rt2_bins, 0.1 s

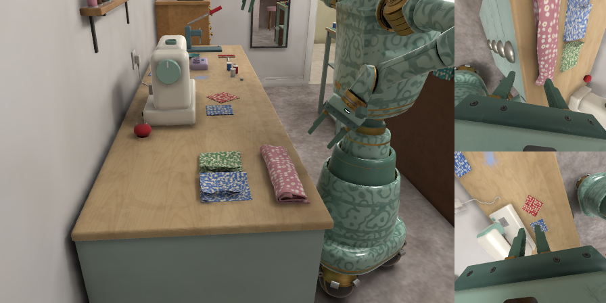R 465 -319 512, 26 -2 -97, -94 24 -26, 20. L 319 361 229, 56 -5 -83, 78 -31 55, 60. Base. Camera 663 1324 686, -6 -89 -46, -100 7 0

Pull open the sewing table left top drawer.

0 128 128 128 128 128 128 209 121 129 117 123 118 135 115 128 128 128
